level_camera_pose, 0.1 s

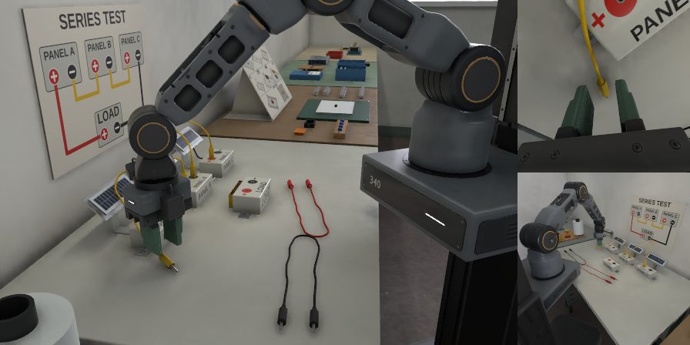R -164 379 675, 0 100 1, 69 -1 73, 30. Base. Camera 427, 0 36 93, 100 1 0
R459595419500600501569499573030 B500500500

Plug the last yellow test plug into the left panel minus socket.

R459599418499600502568499574030
